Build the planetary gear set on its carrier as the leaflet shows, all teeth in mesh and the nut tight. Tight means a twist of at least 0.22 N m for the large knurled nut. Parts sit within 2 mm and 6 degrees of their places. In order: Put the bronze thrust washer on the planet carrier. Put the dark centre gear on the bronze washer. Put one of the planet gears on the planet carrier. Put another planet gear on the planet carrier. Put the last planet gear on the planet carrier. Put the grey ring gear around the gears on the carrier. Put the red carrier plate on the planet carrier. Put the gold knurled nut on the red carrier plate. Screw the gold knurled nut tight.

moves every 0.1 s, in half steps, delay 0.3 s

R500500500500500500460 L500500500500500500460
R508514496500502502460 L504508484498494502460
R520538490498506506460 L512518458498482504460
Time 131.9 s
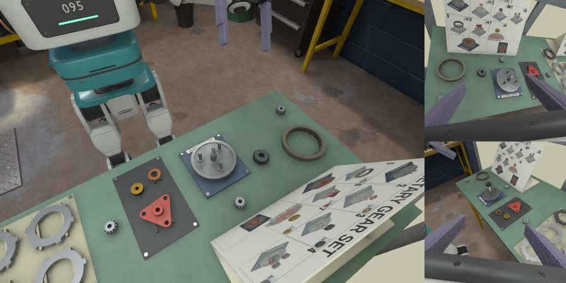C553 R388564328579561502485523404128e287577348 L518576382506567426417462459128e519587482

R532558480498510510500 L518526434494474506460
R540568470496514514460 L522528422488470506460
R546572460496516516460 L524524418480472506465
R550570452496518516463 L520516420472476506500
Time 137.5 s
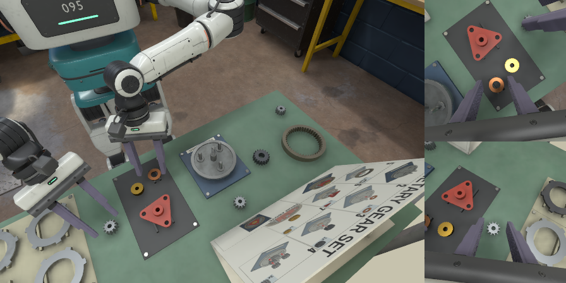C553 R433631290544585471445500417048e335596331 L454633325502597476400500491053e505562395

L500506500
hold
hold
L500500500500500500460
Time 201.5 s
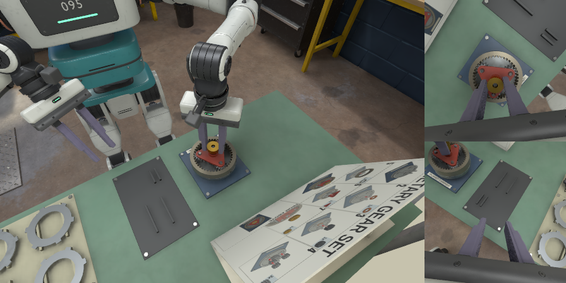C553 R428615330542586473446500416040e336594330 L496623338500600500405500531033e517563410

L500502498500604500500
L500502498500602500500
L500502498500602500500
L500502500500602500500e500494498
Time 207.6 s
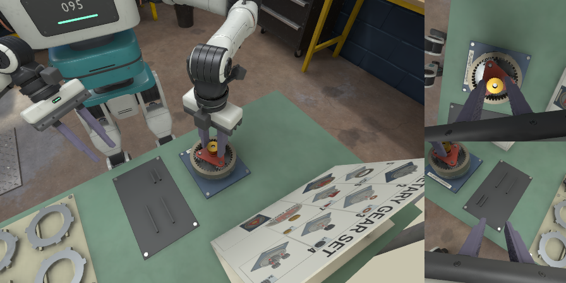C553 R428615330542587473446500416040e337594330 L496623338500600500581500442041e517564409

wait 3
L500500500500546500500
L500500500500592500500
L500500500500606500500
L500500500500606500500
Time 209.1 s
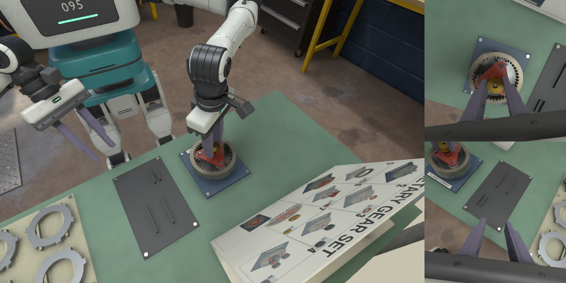C553 R428615330542586473446500416040e337594330 L496623338500600500441500419033e517564410

L500500498502606500500
L500500498500608500500
L500500498500608500500
L500500500500606500500
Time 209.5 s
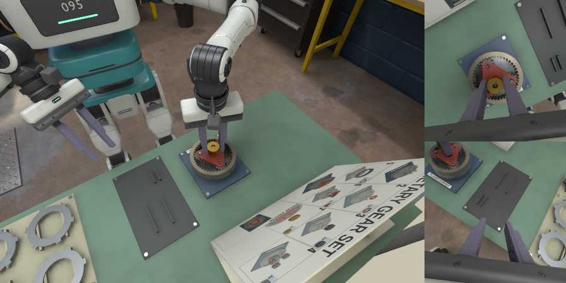C553 R428615330542586473446500416040e336594330 L496623338500600500401500488033e517563410

L500500498500606500500
L500500498500606500500
L500500498500608500500
L500500500500608500500
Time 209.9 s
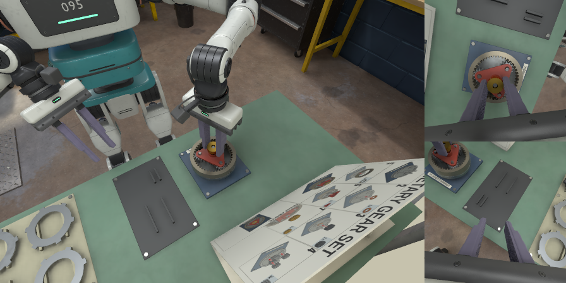C553 R428615330542587473446500416040e336594330 L496623338500600500418500557033e517563410

L500500500500606502500
L500500500500606500500
L500500498500608500500
L500500498500608500500
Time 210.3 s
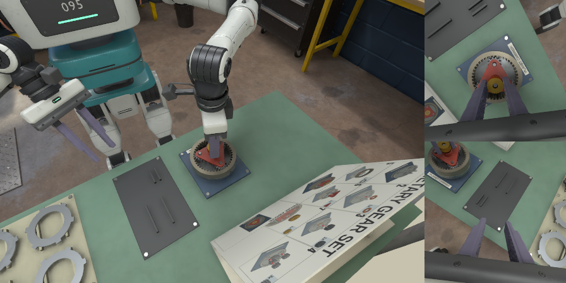C553 R428615330542587473446500416040e336594330 L496623338500600500496500600033e517563410

L500500500500606500500
L500500500500606500500
L500500500500608500500
L500500500500600500500
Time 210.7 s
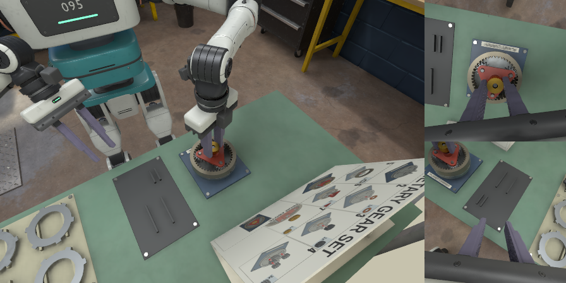C553 R428615330542586473446500416040e336594330 L496623338500600500571500571033e517563410

L500500500500560500500
L500500500500520500500
hold
hold
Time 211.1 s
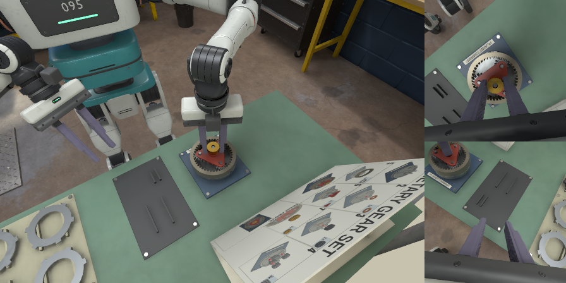C553 R428615330542587473446500416040e336594330 L496623338500600500600500499033e517563410

L500500500500500500510
L500500500500500500508
hold
hold
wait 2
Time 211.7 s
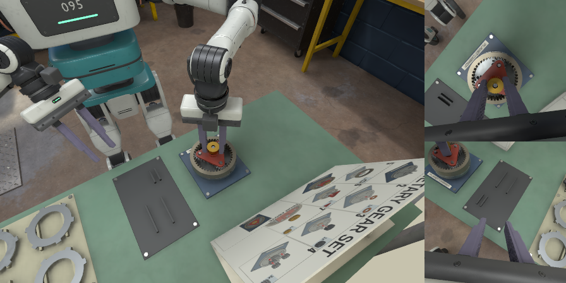C553 R428615330542587473446500416040e336594330 L496623338500600500599500490033e517563410

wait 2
L500500500500454500500e502494500
L500500500500408500500
L502500500500396500500
L502500500500394500500
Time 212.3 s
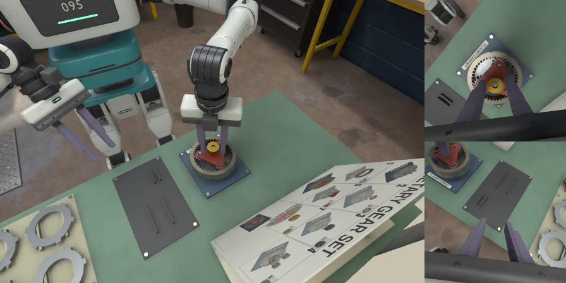C553 R428615330542587473446500416040e336594330 L496623338500600500599500490041e517563410

L500500500500392500500
L498500500500394500500
L498500500500394500500
L500500500500394500500
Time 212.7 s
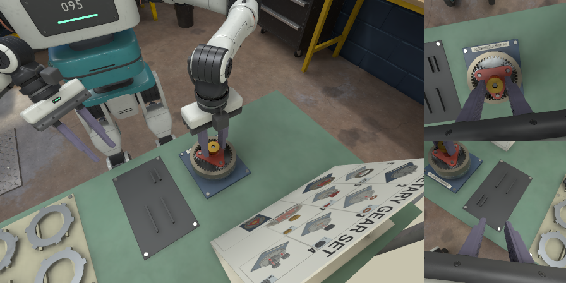C553 R428615330542587473446500416040e336594330 L497623338500600500580500561041e517562410

L500500500500394500500
L500500500500392500500
L500500500500392500500e502494500
L500500500500394500500
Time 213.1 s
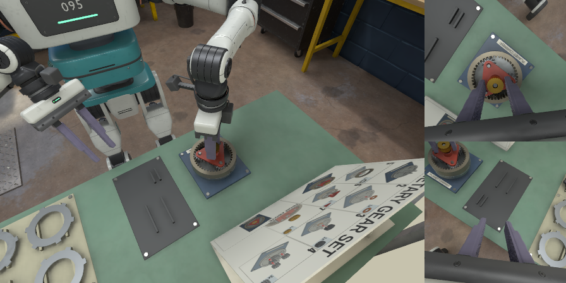C553 R428615330542587473446500416040e336594330 L496623338500600500510500600041e517563410

L500500500500394500500
L502500500500394500500
L502500500498394500500
L500500500500392500500
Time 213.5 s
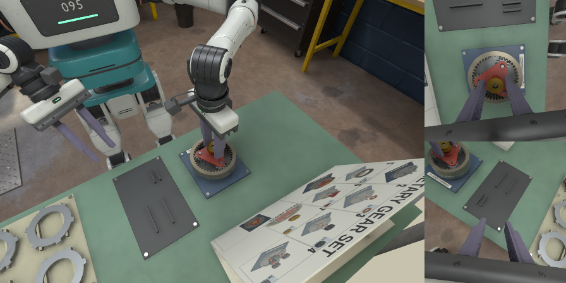C553 R428615330542587473446500416040e336594330 L496623338500600500434500575041e517562410

L498500500500392500500
L498500498500394500500
L500500500500394500500
L500500500500394500500
